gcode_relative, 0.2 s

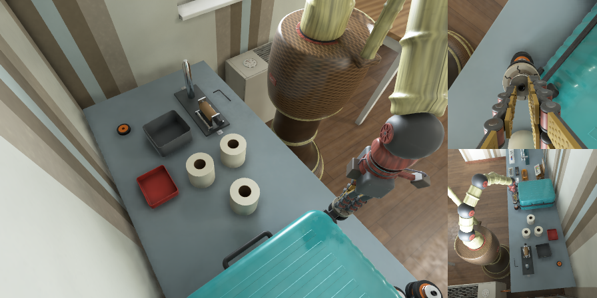R 284 595 219, 0 0 -100, 58 81 0, 15. Base. Camera 652 736 828, -17 -54 -83, -95 32 -2

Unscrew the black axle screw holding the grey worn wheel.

G91 G1 X-2.2 Y-1.6 Z-1.1 A-0.1 B0.0 C-25.6 S15.5
